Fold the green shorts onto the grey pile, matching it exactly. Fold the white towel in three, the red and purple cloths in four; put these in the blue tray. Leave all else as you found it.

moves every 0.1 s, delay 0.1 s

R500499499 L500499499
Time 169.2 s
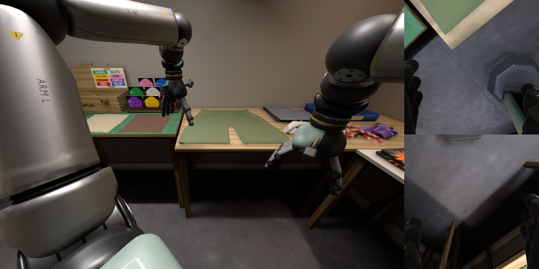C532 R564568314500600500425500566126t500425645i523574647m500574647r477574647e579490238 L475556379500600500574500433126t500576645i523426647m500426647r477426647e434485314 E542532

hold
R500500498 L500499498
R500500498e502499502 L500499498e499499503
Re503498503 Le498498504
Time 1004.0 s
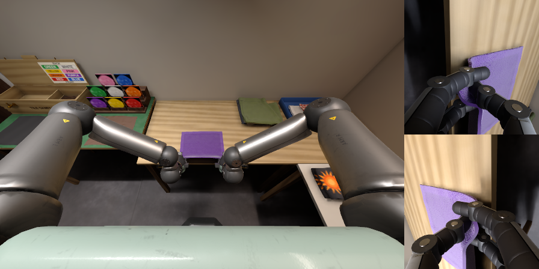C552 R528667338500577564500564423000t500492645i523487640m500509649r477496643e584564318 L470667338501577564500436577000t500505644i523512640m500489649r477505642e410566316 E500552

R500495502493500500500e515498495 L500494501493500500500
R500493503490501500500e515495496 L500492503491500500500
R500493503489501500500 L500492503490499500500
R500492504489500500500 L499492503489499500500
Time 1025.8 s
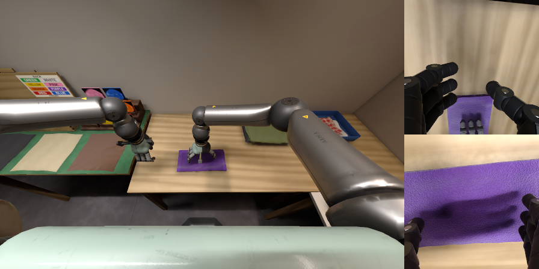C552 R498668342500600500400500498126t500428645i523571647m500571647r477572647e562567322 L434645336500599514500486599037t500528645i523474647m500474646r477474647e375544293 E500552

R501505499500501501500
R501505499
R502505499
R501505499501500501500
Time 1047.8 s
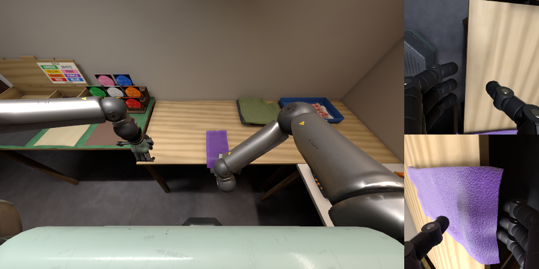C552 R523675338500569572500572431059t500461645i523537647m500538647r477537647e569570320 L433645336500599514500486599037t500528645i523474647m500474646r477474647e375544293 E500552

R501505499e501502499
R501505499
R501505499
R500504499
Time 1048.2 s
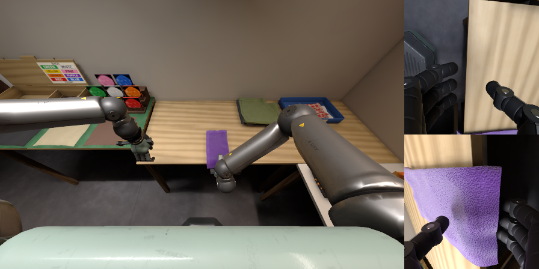C552 R523678338500569572500572431059t500461645i523537647m500538647r477537647e569571320 L433644336500599514500486599037t500528645i523474647m500474646r477474647e375544293 E500552

R500504499
R500503501
R501501503
R501500504e499496500
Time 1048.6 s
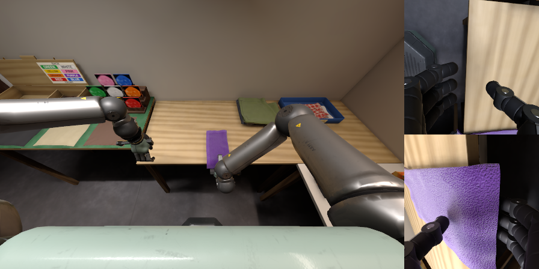C552 R523680339500569572500572431059t500461645i523537647m500538647r477537647e568571320 L433644336500599514500486599037t500528645i523474647m500474646r477474647e375544293 E500552

R501500504e503497500
R501500504e504498500
R501498504e504498499
R500497504
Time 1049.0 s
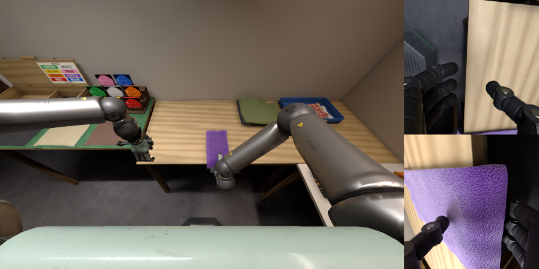C552 R523680341500569572500572431059t500461645i523537647m500538647r477537647e570570320 L433645336500599514500486599037t500528645i523474647m500474646r477474647e375544293 E500552

hold
hold
hold
R501500499t500497500i500503500m500503500r500503500
R501500500t500493500i500507500m500506500r500506500e504502498
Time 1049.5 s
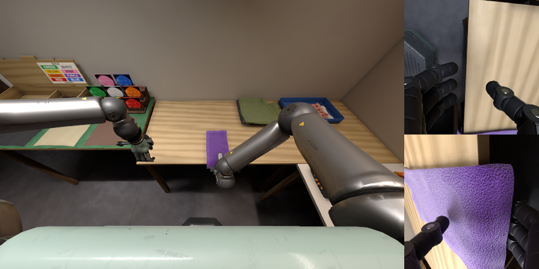C552 R523680342500569572500572431059t500461645i523537647m500538647r477537647e570570320 L433645336500599514500486599037t500528645i523474647m500474646r477474647e375544293 E500552

R501500501t500492500i500508500m500507500r500508500e506503497
R501501500m500506500e505502499
R501501500
R501501500
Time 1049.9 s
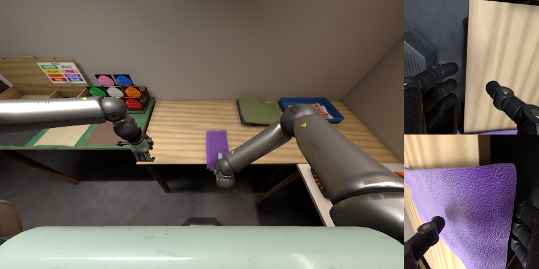C552 R523680343500569572500572431073t500454645i523545647m500544647r477545647e572571320 L433645336500599514500486599037t500528645i523474647m500474646r477474647e375544293 E500552

R500500501
R500500501
R501500501
R501501500
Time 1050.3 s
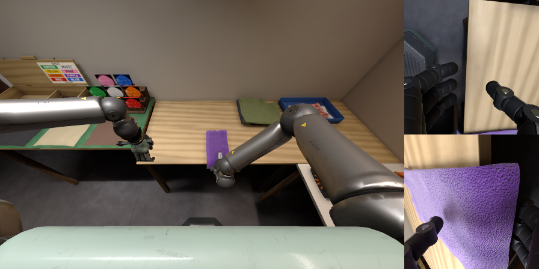C552 R523681343500569572500572431074t500453645i523545647m500545647r477545647e571570320 L433645336500599514500486599037t500528645i523474647m500474646r477474647e375544293 E500552

hold
hold
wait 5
R501499500
hold
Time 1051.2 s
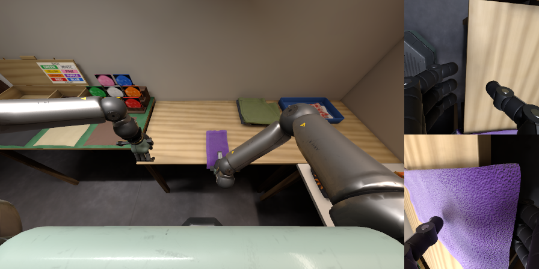C552 R523681344500569572500572431074t500453645i523545647m500545647r477545647e571570320 L433645336500599514500486599037t500528645i523474647m500474646r477474647e375544293 E500552

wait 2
R501498499
R501496499
R500495499
R500495499
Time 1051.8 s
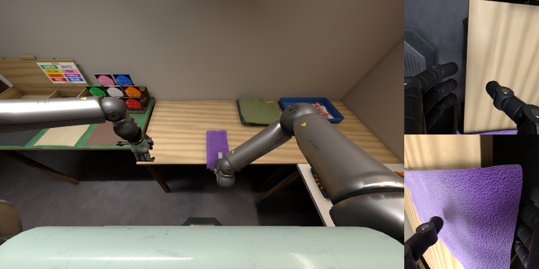C552 R524680344500569572500572431074t500453645i523545647m500545647r477545647e572570320 L433645336500599514500486599037t500528645i523474647m500474646r477474647e375544293 E500552

R500495499
R501494499
R501495498
R500496498
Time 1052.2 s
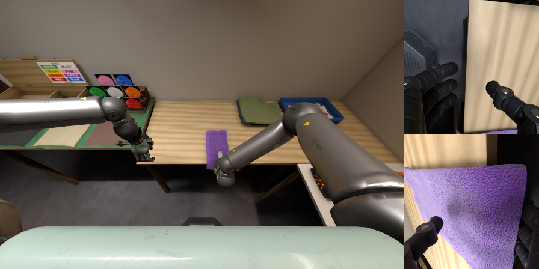C552 R523678344500569572500572431074t500453645i523545647m500545647r477545647e573570320 L433645336500599514500486599037t500528645i523474647m500474646r477474647e375544293 E500552

R500497497
R501497496
R501497495
R500497495
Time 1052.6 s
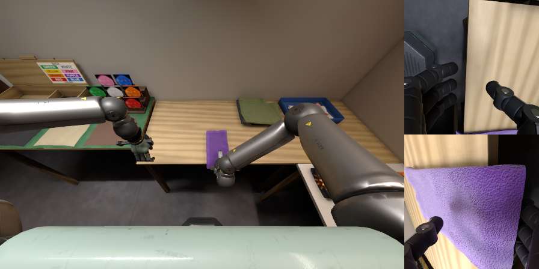C552 R523677343500569572500572431074t500453645i523545647m500545647r477545647e575570319 L433645336500599514500486599037t500528645i523474647m500474646r477474647e375544293 E500552

R500496495
R501496495
R501496495
R500495497500501500500
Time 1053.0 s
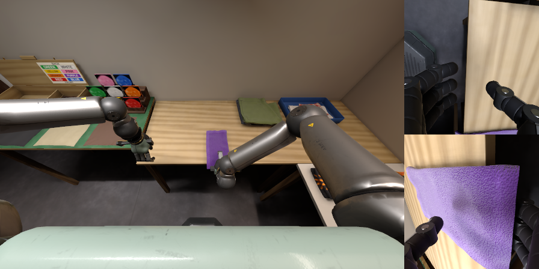C552 R523676341500569572500572431074t500453645i523545647m500545647r477545647e577571319 L433645336500599514500486599037t500528645i523474647m500474646r477474647e375544293 E500552

R500494497
R501494497
R501494498
R500494499
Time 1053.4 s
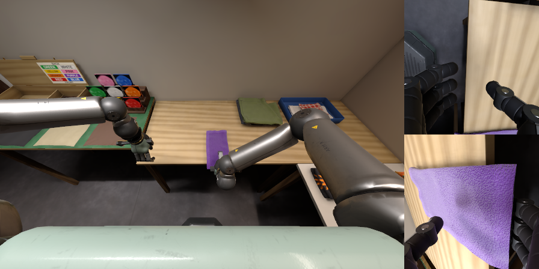C552 R523673340500570572500572430074t500453645i523545647m500545647r477545647e580573318 L433645336500599514500486599037t500528645i523474647m500474646r477474647e375544293 E500552

R500495498
R500494499
R501494499
R501495499
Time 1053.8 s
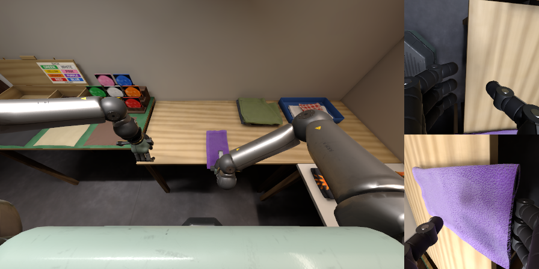C552 R523671340500569572500572431074t500453645i523545647m500545647r477545647e582574317 L433645336500599514500486599037t500528645i523474647m500474646r477474647e375544293 E500552

R500496499
R500497499
hold
hold
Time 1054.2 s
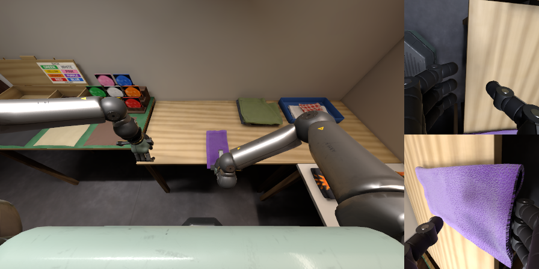C552 R523670340500569572500572431074t500453645i523545647m500545647r477545647e582574316 L433645336500599514500486599037t500528645i523474647m500474646r477474647e375544293 E500552

R500500497t500502500i500498500m500498500r500499500
R500501497t500505500i500495500m500495500r500495500
R501501497
R501500497t500505500i500495500m500495500r500495500
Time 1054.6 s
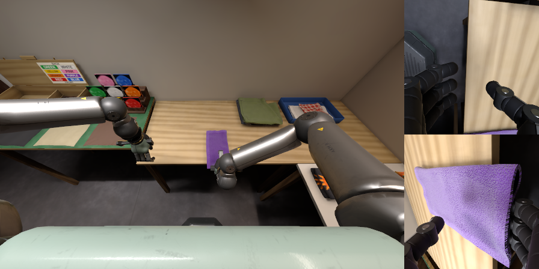C552 R523671340500569572500572431068t500456645i523542647m500542647r477542647e582575316 L433645336500599514500486599037t500528645i523474647m500474646r477474647e375544293 E500552

R500500496t500505500i500495500m500495500r500495500
R500501496t500505500i500495500m500495500r500495500
R500501497t500505500i500495500m500495500r500495500
R500501497500499500500t500505500i500495500m500495500r500495500
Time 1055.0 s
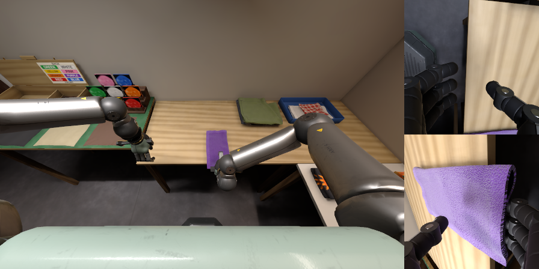C552 R523671338500569572500572431058t500461645i523537647m500537647r477537647e582576316 L433645336500599514500486599037t500528645i523474647m500474646r477474647e375544293 E500552

R501501497t500505500i500495500m500495500r500495500
R501500497t500505500i500495500m500495500r500495500
R500500496t500505500i500495500m500495500r500494500
R500501496t500505500i500495500m500495500r500494500
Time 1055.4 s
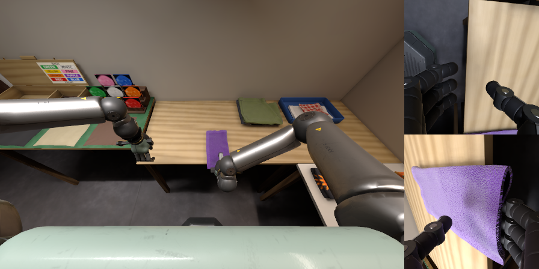C552 R523672337500570572500572430047t500466645i523531647m500531647r477531647e582575316 L433645336500599514500486599037t500528645i523474647m500474646r477474647e375544293 E500552

R500501497t500505500i500495500m500494500r500494500
R500501497t500505500i500495500m500494500r500494500
R501501496t500505500i500495500m500494500r500494500
Rt500505500i500495500m500494500r500494500
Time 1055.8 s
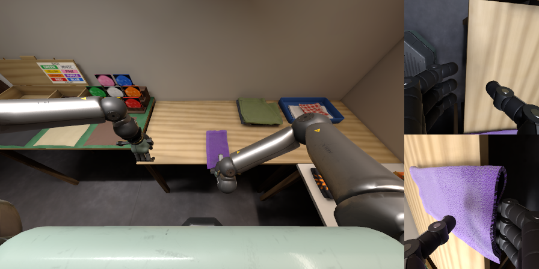C552 R523673336500570572500572430035t500472645i523526647m500525647r477524647e581576316 L433645336500599514500486599037t500528645i523474647m500474646r477474647e375544293 E500552

R501500497t500505500i500495500m500494500r500494500
R500501496t500505500i500495500m500494500r500494500
R500501496t500505500i500495500m500494500r500494500
R500501497t500505500i500495500m500494500r500494500
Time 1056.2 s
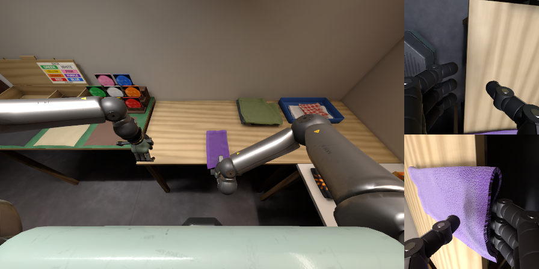C552 R523673335500570572500572430023t500477645i523520647m500518647r477518647e581577316 L433645336500599514500486599037t500528645i523474647m500474646r477474647e375544293 E500552

R500501497t500505500i500494500m500494500r500494500
R501501496t500505500i500494500m500494500r500494500
R501500496t500505500i500494500m500494500r500494500
R501500497t500505500i500494500m500494500r500494500
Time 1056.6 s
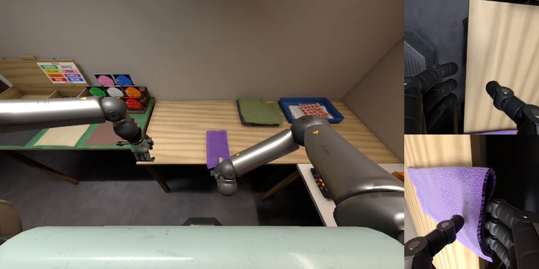C552 R523674334500570572500572430011t500482645i523514647m500511647r477511647e581578316 L433645336500599514500486599037t500528645i523474647m500474646r477474647e375544293 E500552

R500501497t500505500i500494500m500494500r500494500
R500501497t500505500i500494500m500494500r500493500
Rt500506499i500494499m500493499r500493499
Rt500506499i500494499m500493499r500494499
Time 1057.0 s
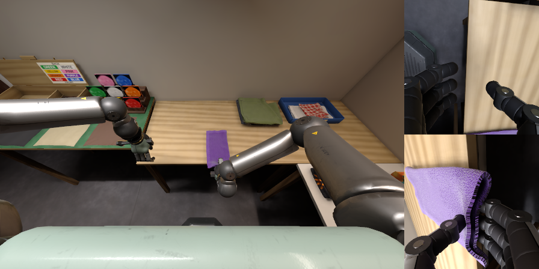C552 R523675334500570572500572430004t500485646i523507647m500507648r477504647e581579315 L433645336500599514500486599037t500528645i523474647m500474646r477474647e375544293 E500552

Rt500502499i500494500m500495499
Ri500495500m500497499
Rt500508497i500498499m500493497r500497499
Rt500519491i500494496m500488494r500492496
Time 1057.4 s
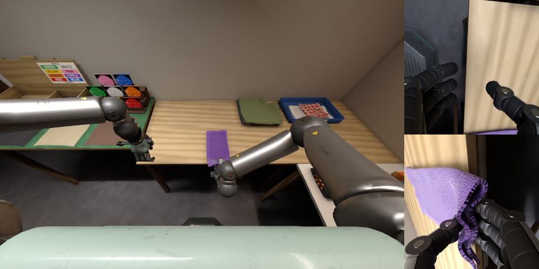C552 R523675334500570572500572430004t500484646i523502647m500506648r477500647e581579315 L433645336500599514500486599037t500528645i523474647m500474646r477474647e375544293 E500552

Rt500528486i500490494m500483492r500488494
Rt500530484i500489494m500482491r500488493
Rm500481491
hold
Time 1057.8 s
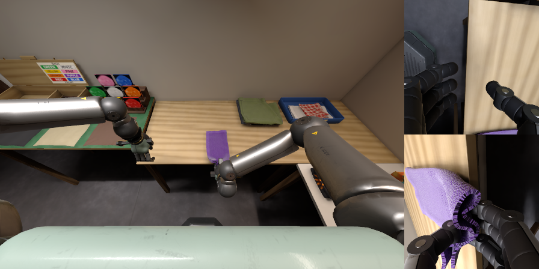C552 R523675334500570572500572430002t500488645i523497644m500508648r477492642e581579315 L433645336500599514500486599037t500528645i523474647m500474646r477474647e375544293 E500552

Rr500495497
hold
hold
hold
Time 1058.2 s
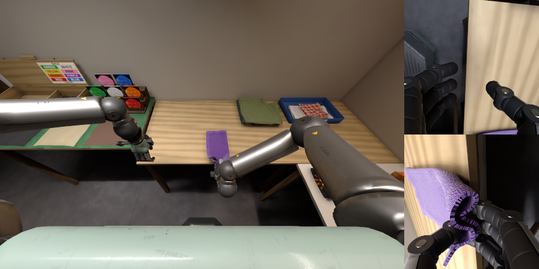C552 R523675334500570572500572430002t500488645i523497644m500508648r477492642e581579315 L433645336500599514500486599037t500528645i523474647m500474646r477474647e375544293 E500552

hold
hold
Ri500510503r500507501
Ri500509502r500508502
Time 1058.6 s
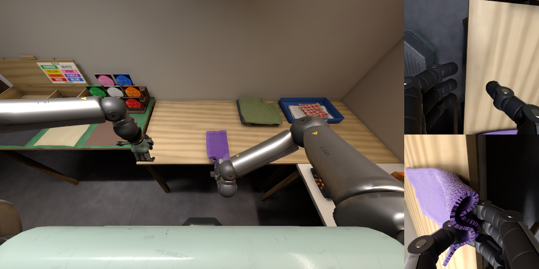C552 R523675334500570572500572430002t500489645i523499644m500508648r477493642e581579315 L433645336500599514500486599037t500528645i523474647m500474646r477474647e375544293 E500552

Ri500509502r500509502
Ri500507501r500510503
Rr500511503
Rr500511503
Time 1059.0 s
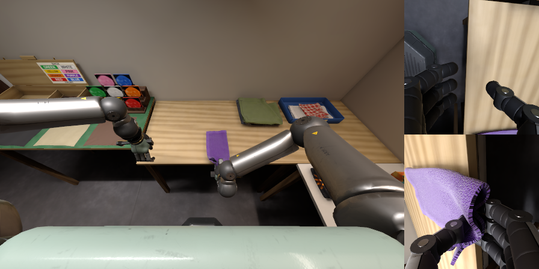C552 R523675334500570572500572430001t500492644i523510647m500511649r477504645e581579315 L433645336500599514500486599037t500528645i523474647m500474646r477474647e375544293 E500552

hold
hold
hold
hold
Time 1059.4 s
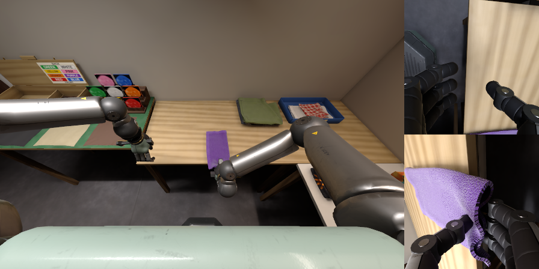C552 R523675334500570572500572430001t500493644i523511647m500512649r477511646e581579315 L433645336500599514500486599037t500528645i523474647m500474646r477474647e375544293 E500552

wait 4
R500495501497500500500
R500491503495500500500e505490503
R500488504494500501500
R500488504494500501500
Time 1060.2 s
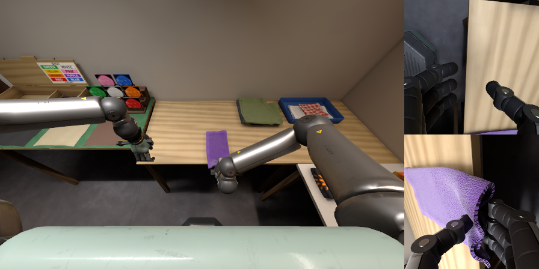C552 R523672335499574567500567426001t500494644i523511647m500512649r477511647e583575316 L433645336500599514500486599037t500528645i523474647m500474646r477474647e375544293 E500552

R500489504494500500500
R500489504494500500500
R501488505492501500500
R501488507491500500500
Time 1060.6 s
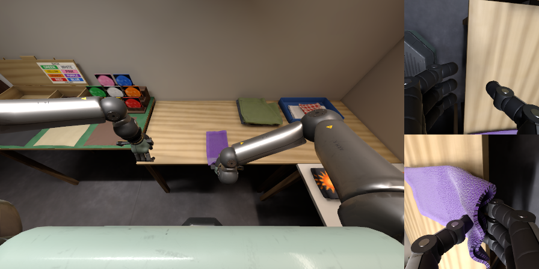C552 R523668337500581559500559419001t500494643i523511647m500512650r477511647e586571316 L433645336500599514500486599037t500528645i523474647m500474646r477474647e375544293 E500552

R500488508490500500500
R500488509490500500500
R500488509489500500500
R501489508489500500500
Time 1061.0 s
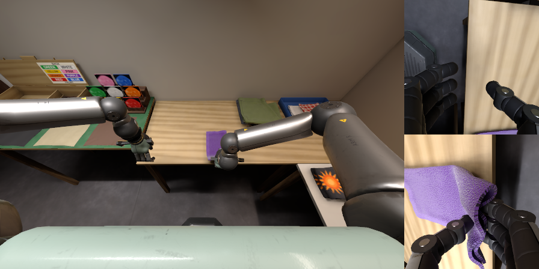C552 R523663341500589546500546411000t500494643i523511647m500512650r477511647e589564317 L433645336500599514500486599037t500528645i523474647m500474646r477474647e375544293 E500552

R501489508490500500500
R501489508490500500500
R501490509491500500500
R500491510492500500500
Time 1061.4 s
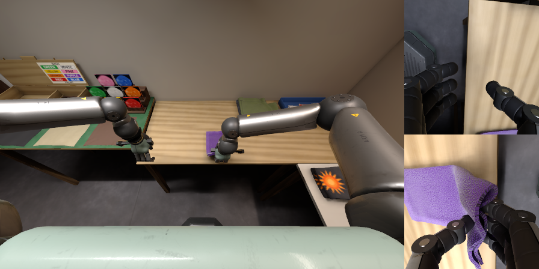C552 R523659344500595532501532405000t500495643i523511647m500513650r477511647e590559317 L433645336500599514500486599037t500528645i523474647m500474646r477474647e375544293 E500552

R500492510493500500500
R501492510493500500500
R501492510493500500500
R500492510493500500500
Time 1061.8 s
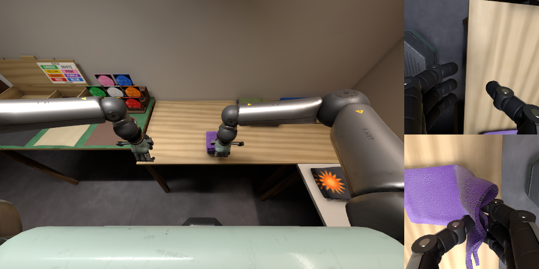C552 R523656349500598522501522402000t500495643i523511647m500513650r477511647e589557318 L433645336500599514500486599037t500528645i523474647m500474646r477474647e375544293 E500552

R500492510493500500500
R501492510493500500500
R501492510493500500500
R501493509493500500500
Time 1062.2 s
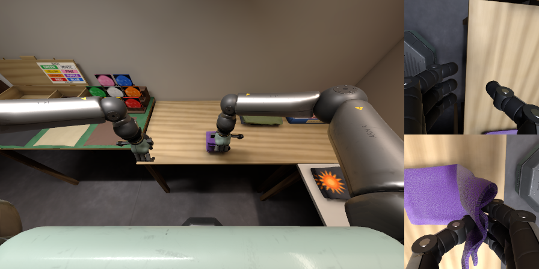C552 R523653353500599511501511401000t500496642i523512647m500513650r477511647e586555319 L433645336500599514500486599037t500528645i523474647m500474646r477474647e375544293 E500552

R500495506
hold
hold
hold
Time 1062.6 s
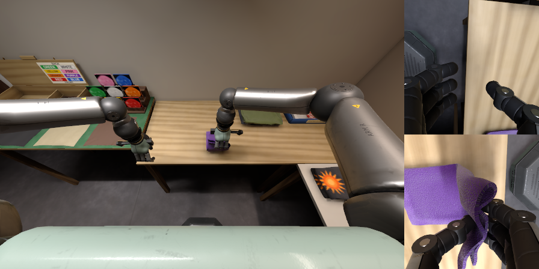C552 R523652355500600507501507400000t500496642i523512647m500513650r477511647e584554319 L433645336500599514500486599037t500528645i523474647m500474646r477474647e375544293 E500552

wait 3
R501499498
R501499497 B501500500
R501499495 B503500500
R501499494 B505500500
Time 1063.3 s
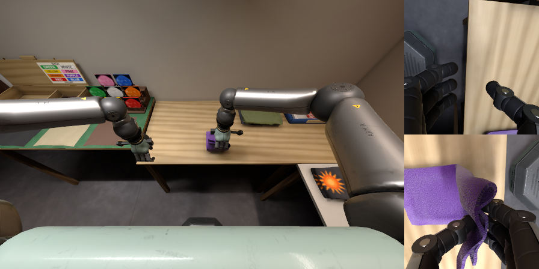C552 R523652355500600507501507400000t500496642i523512647m500513650r477511647e585554320 L433645336500599514500486599037t500528645i523474647m500474646r477474647e375544294 E500552

R501500493 B507500500
R501500492 B508500500
R501500490 B509500500
R500499488 B510500500
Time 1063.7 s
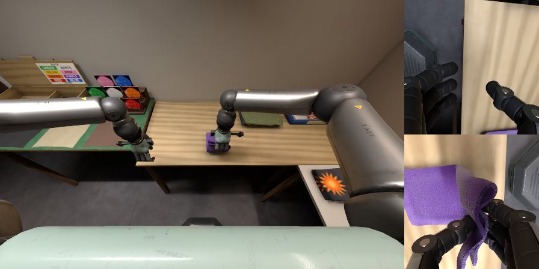C552 R523652352500600507501507400000t500496642i523512647m500513650r477511647e586554319 L433645336500599514500486599037t500528645i523474647m500474646r477474647e375544294 E500552

R500499487 B512501500
R501499487 B513501500
R501499487 B513500500
R501499485 B514500500
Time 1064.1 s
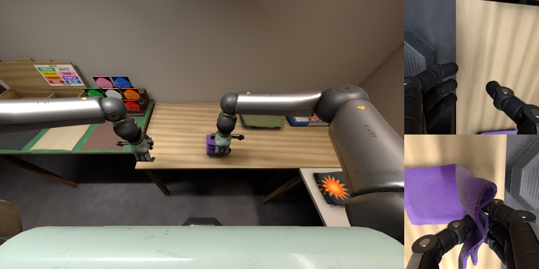C552 R523652347500600507501507400000t500496642i523512647m500513650r477511647e588555319 L433645336500599514500486599037t500528645i523474647m500474646r477474647e375544294 E500552

R501499483 B515500500
R501500483 B516500500
R501500483 B517500500
R501500483 B517501500
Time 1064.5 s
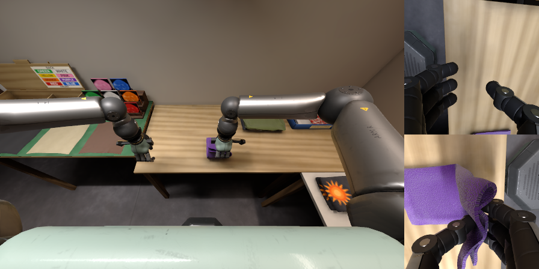C552 R523652340500600508501508400000t500496642i523512647m500513650r477511647e590555319 L433645336500599514500486599037t500528645i523474647m500474646r477474647e375544294 E500552

R501499482499500500500 B517501500
R501499482 B516500500
R501499482 B516500499
R501499483 B516500499
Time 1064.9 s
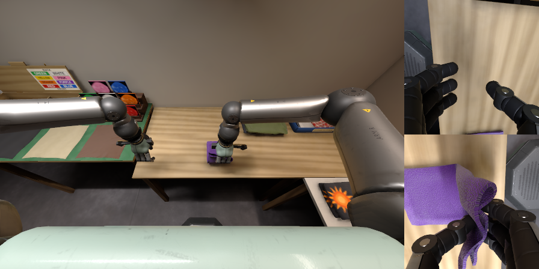C552 R524652332500600507501507400000t500496642i523512647m500513650r477511647e592556317 L433645336501599514500486599037t500528645i523474647m500474646r477474647e375544294 E500552

R501499484 B515500500
R500500484e501499500 B515500500
R501500485e501498500 B514501500
R501499486 B514501500
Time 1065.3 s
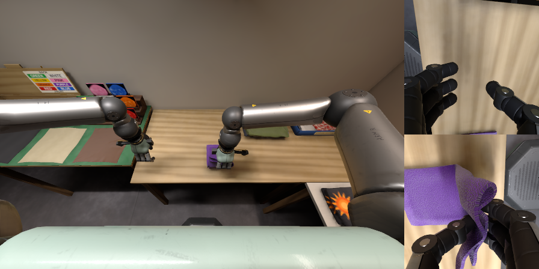C552 R524652326500600507501507400000t500496642i523512647m500513650r477511647e592556317 L433645336500599514500486599037t500528645i523474647m500474646r477474647e375544294 E500552

R500499487 B513500500
R500499488 B511500500
R501499489 B510500500
R501499489 B509500500
